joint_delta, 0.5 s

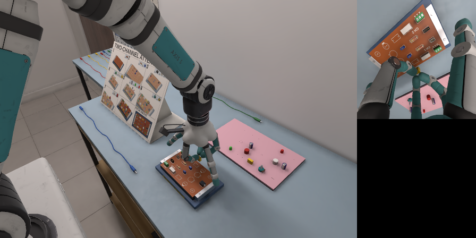R joints -6 27 116 0 37 6, 530 49 865, 0 0 -100, 100 -1 0, 7, tips 0 -11 132, 106 -35 135, 7 9 133, -7 9 133, -106 -35 134. Torso joints 653. Base. Camera 195 -317 1403, 47 64 -61, 77 -63 -7

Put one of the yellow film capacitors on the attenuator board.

R495510514503479502498t500501499i501500499m499499499r501499499l500500500 B500500500
